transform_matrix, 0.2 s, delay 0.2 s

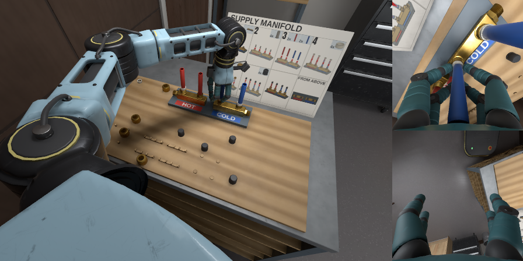R 447 -320 360, 0 0 -100, 0 100 0, 112, tips 19 -66 131, 19 66 131, -19 66 131, -19 -66 131. L 527 351 92, -7 4 -100, -53 -85 0, 17, tips 18 17 131, 19 -16 130, -19 -5 131, -19 8 131. Base. Head 44 53. Camera 108 51 564, 43 42 -80, 69 -72 0
right matrix: -1.000 0.000 -0.002 0.447 0.000 1.000 -0.001 -0.320 0.002 -0.001 -1.000 0.360; gripper: 0.112; thumb: 0.019 -0.066 0.131; index: 0.019 0.066 0.131; middle: -0.019 0.066 0.131; ring: -0.019 -0.066 0.131
left matrix: 0.848 -0.525 -0.072 0.527 -0.524 -0.851 0.039 0.351 -0.082 0.004 -0.997 0.092; gripper: 0.017; thumb: 0.018 0.017 0.131; index: 0.019 -0.016 0.130; middle: -0.019 -0.005 0.131; ring: -0.019 0.008 0.131
base: 0.000 0.000 0.000
head: 0.763 0.922

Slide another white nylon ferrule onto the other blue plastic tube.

right matrix: -1.000 0.000 -0.002 0.447 0.000 1.000 0.000 -0.320 0.002 0.000 -1.000 0.360
left thumb: 0.018 0.018 0.131; index: 0.019 -0.017 0.130; middle: -0.019 -0.006 0.131; ring: -0.019 0.009 0.131
